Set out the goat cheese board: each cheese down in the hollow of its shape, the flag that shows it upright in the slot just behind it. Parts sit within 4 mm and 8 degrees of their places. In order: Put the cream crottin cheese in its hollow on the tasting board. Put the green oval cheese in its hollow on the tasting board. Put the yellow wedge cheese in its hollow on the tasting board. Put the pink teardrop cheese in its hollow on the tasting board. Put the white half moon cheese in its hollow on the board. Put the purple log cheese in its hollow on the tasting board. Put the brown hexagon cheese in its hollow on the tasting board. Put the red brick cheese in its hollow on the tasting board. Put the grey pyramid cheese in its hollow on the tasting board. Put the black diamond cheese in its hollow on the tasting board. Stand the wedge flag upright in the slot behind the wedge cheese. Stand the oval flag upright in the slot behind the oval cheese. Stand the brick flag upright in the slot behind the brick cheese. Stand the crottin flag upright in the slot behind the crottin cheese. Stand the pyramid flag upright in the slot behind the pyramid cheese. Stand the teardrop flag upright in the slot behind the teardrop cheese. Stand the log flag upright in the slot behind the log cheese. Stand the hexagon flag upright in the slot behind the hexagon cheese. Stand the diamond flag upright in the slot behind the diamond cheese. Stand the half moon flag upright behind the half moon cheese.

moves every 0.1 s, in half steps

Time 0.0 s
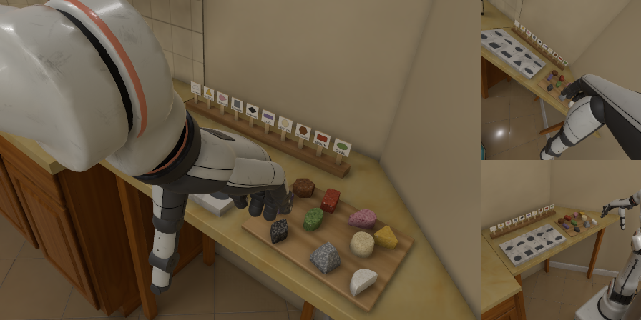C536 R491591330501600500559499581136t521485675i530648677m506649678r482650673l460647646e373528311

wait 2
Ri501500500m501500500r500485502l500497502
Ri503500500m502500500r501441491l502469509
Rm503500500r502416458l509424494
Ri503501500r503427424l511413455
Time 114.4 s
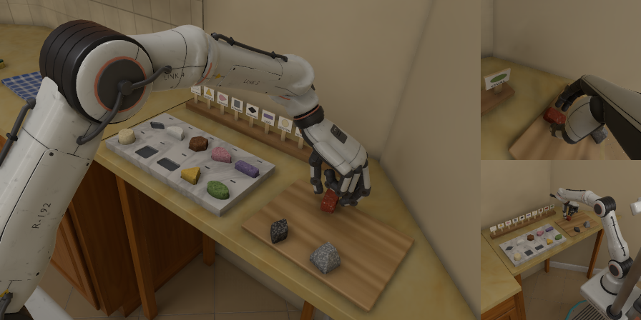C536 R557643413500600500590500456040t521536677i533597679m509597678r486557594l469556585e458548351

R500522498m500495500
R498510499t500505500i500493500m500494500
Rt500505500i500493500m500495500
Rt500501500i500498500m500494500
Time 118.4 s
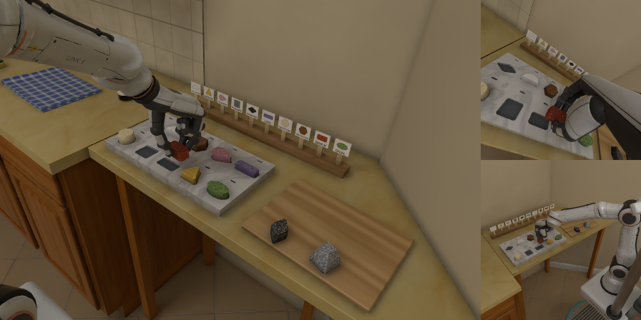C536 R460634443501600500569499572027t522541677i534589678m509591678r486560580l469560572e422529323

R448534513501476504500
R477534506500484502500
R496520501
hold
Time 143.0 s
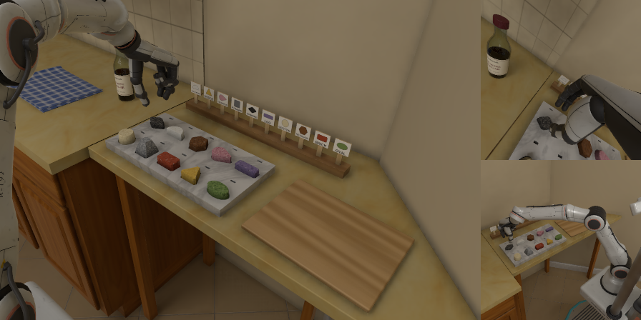C536 R438622494499600503560498580044t521534677i533599678m509599678r486556593l470556584e420544360

R501454496
R501476496
hold
hold
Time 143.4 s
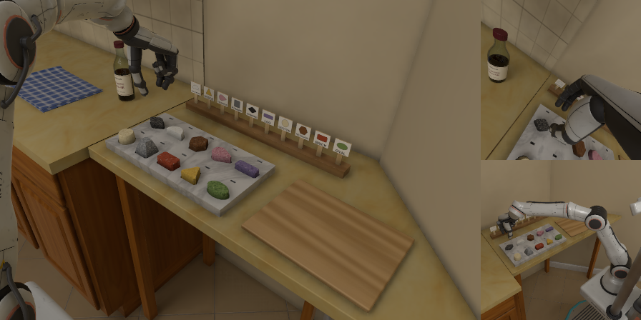C536 R438616494499600503560498580044t521534677i533599678m509599678r486557594l469556585e420544360

hold
B501501500
B507507500
R500498498 B517516500
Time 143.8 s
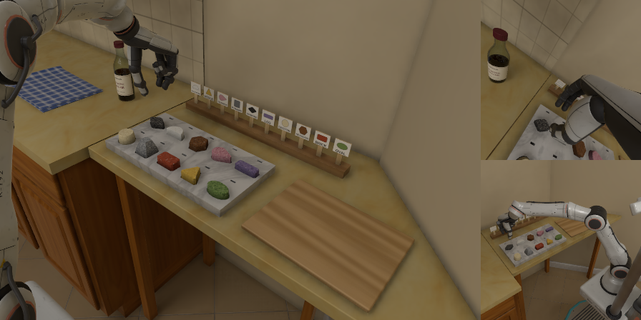C536 R438616495499600503560498580044t521534677i533599678m509599678r486557594l469556585e420544361

B528526499
B535533499
B537534499
B532529499
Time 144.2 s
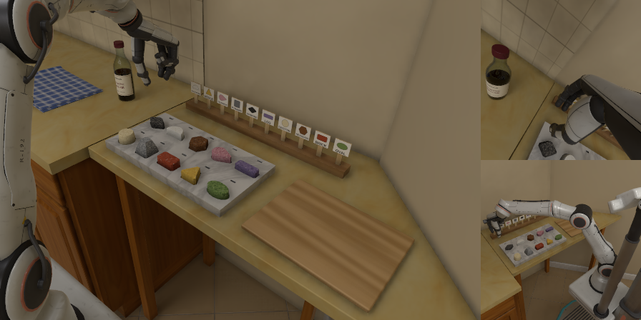C536 R436617515499600503560498580044t522534677i533599678m509599678r486557594l469556585e418544380

B523521499
B510510500
hold
hold
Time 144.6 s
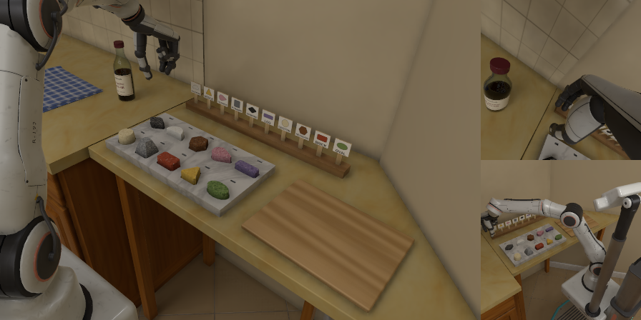C536 R435616523499600503561499580044t522534677i533599678m509599678r486557594l469556585e417543388

hold
hold
hold
hold
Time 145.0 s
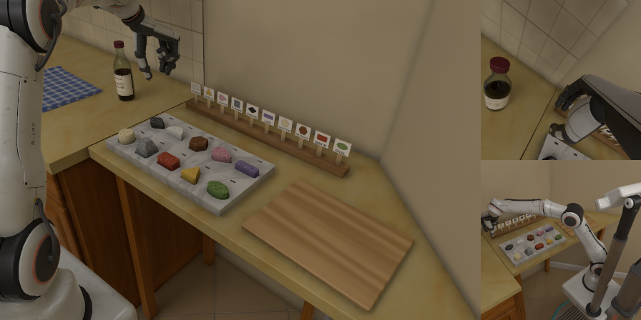C536 R435616523499600503561498580044t522534677i533599678m509599678r486557594l469556585e417544389

hold
R518502497t500505500i500494500m500495500
R541506500t500510500i500489500m500489500
R567510503501500498500t500512500i500487500m500487500
